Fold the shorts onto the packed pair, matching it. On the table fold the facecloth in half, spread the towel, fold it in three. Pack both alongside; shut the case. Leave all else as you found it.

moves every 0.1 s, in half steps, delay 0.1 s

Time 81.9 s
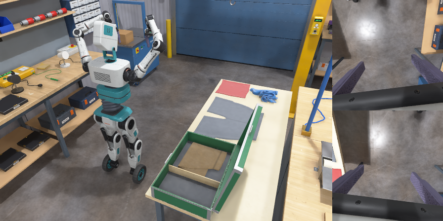C535 R466700783509599515415500553128e476669709 L364700837507598516409500541128e295665798

R501500497 L502500499 B517499461
R502500499 B520499455
B522499450
B524499445
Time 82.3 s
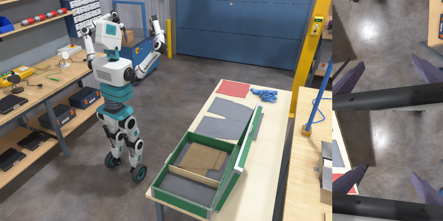C535 R477700776511598514423500563128e478669702 L383700843509598515415500552128e309665811

B526499439
R502500499 L502500499 B528498435
B530498431
B531498427
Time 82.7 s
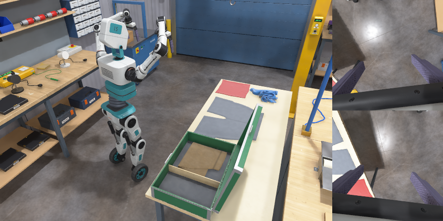C535 R493700763513598511436500577128e480669691 L413700847512598513426500567128e334665829

B532498424
R499500498 B534497421
B535497419
L504500498 B535497417
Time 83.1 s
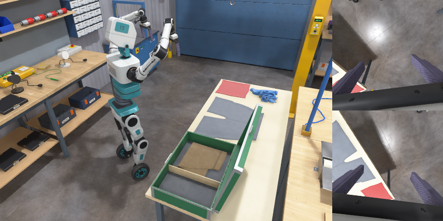C535 R509700744515598508456500590128e479669677 L451700844514598510444500583128e369665845

B535498417
B536498416
B536497416
B536497417
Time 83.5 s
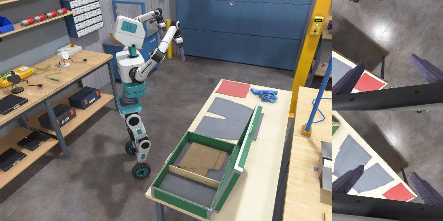C535 R519700722517598504477500597128e475669662 L485700833516599506464500593128e410665853

B535497419
B534497420
B533498422
B532498425
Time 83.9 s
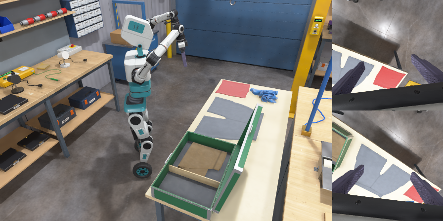C535 R525700693517599499505500600128e467669649 L523700809517599502491500600128e452665849

B531498429
B529498432
L498498501 B527499436
B525499441
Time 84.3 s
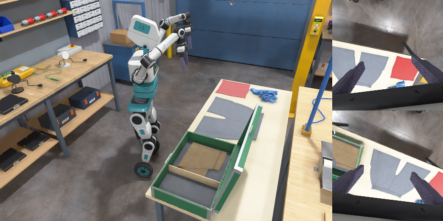C535 R525700673517599496524500597128e457669639 L545700787517599499510500599128e487665838

B523499447
B520499453
B518499458
R499500503 L498500501 B515499464
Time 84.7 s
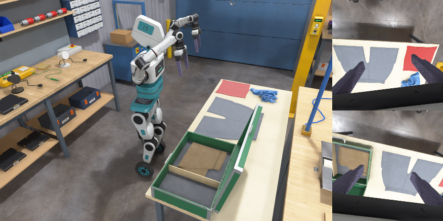C535 R520700654516599493541500591128e449669634 L560700762516599495528500596128e511665825

B513500470
L499500503 B510500477
R501498502 B507500484
L499500503 B504500490
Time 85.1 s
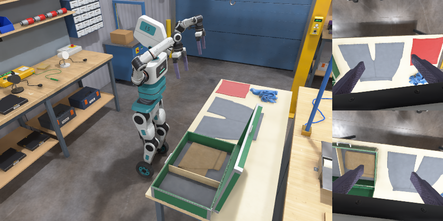C535 R517700646515599492548500588128e444669631 L566700750516599494536500593128e523665816

hold
hold
R501500502
hold
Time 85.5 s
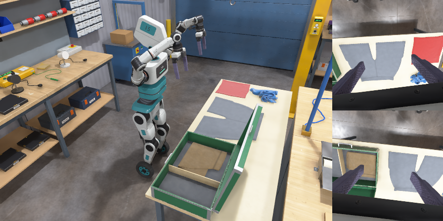C535 R517700645515599492549500587128e443669631 L567700749516598494537500593128e526665815

hold
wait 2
B501500502
B506500509
B515500521
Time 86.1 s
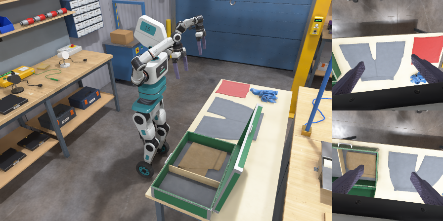C535 R517700645515599492549500587128e444669631 L567700749516598494537500593128e525665815

B525501535
R509502501 B533502547
L505502502 B540502557
B546502565
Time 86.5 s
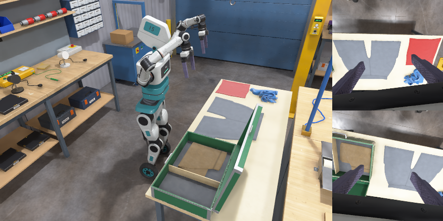C535 R535700649516598493541500591128e463669628 L574700757517598495528500596128e527665818

L501500502 B550503571
B552504573
B552504574
B550503572
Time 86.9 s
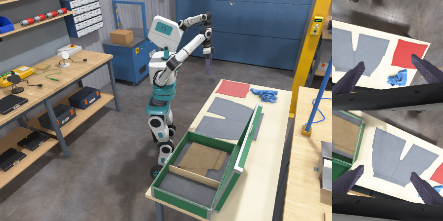C535 R573700662517599497520500598128e508669627 L589700777517598499507500600128e530665827

B546503567
B541503560
B535502551
B528501540
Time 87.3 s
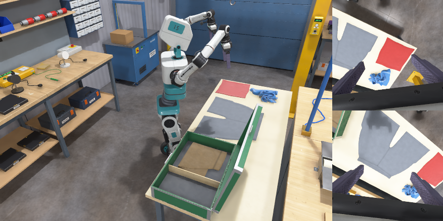C535 R607700683517599500500500600128e549669635 L598700799517598502486500599128e530665835

B519500527
B509500514
R494498496 L497498497
R494498496 L497498497
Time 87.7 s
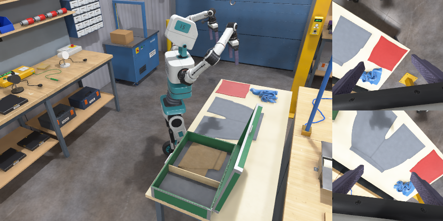C535 R620700695517599501491500600128e567669642 L601700809517599504478500597128e530665839

hold
hold
hold
hold
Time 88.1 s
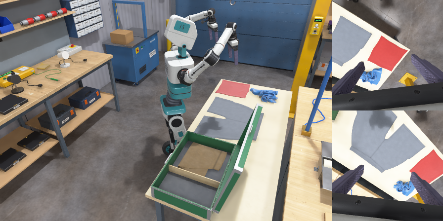C535 R619700694517599502491500600128e566669641 L601700808517598504478500597128e529665839

hold
hold
hold
R500504500 L500506500
R500518500e500518500 L500518500e500518500
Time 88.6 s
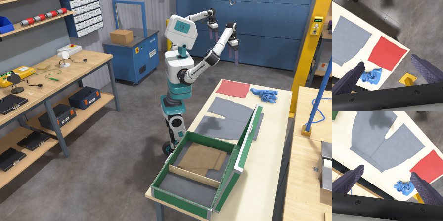C535 R619700694517599502491500600128e566669641 L601700808517598504478500597128e530665839

R500534500e500536500 L500532500e499536498
R500546500e500546500 L500546500e500544500
R500552500e500546496 L500552500e500546504
R500550500e500544496 L500550500e500544504
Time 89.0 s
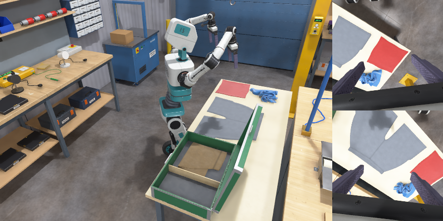C535 R619708694517599502491500600128e567676641 L601709808517599504478500597128e529671839

R500542500e502542499 L500542500e501542502
R500538500e500540500 L500538500e500540500
R500538500e500540500 L500538500e500540500
R500532500e500536504 L500532500e500536496
